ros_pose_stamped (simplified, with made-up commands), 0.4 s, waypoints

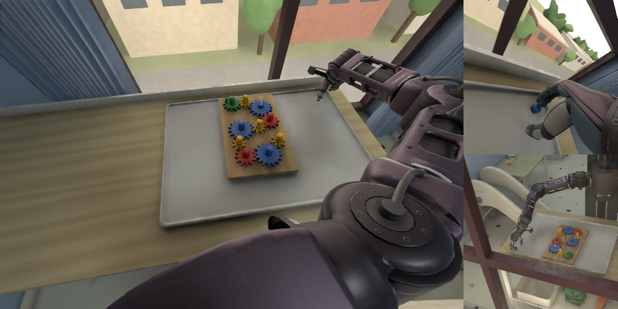R 477 -583 32, 0 0 -100, 58 -81 0, 42, tips 13 12 105, 20 67 106, 5 67 105, -8 34 55, -18 33 50. Base. Camera 112 -31 495, 47 -21 -86, -41 -91 0
pose: {position: {x: 0.4769, y: -0.5825, z: 0.0321}, orientation: {x: 0.952, y: 0.307, z: 0.001, w: 0.002}}
gripper: {position: 0.0425}
thumb: {thumb_x: 0.0125, thumb_y: 0.0116, thumb_z: 0.1045}
index: {index_x: 0.0201, index_y: 0.0667, index_z: 0.1055}
middle: {middle_x: 0.0055, middle_y: 0.0666, middle_z: 0.1055}
ring: {ring_x: -0.0081, ring_y: 0.0338, ring_z: 0.0553}
little: {little_x: -0.0179, little_y: 0.0326, little_z: 0.0501}
base: {forward: 0.0000, left: 0.0000, turn_left: 0.000}

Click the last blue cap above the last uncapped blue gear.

pose: {position: {x: 0.4862, y: -0.5935, z: 0.0291}, orientation: {x: 0.958, y: 0.286, z: 0.000, w: 0.001}}
gripper: {position: 0.0298}
thumb: {thumb_x: 0.0126, thumb_y: 0.0180, thumb_z: 0.1046}
index: {index_x: 0.0201, index_y: 0.0586, index_z: 0.1056}
middle: {middle_x: 0.0054, middle_y: 0.0594, middle_z: 0.1055}
little: {little_x: -0.0177, little_y: 0.0326, little_z: 0.0503}
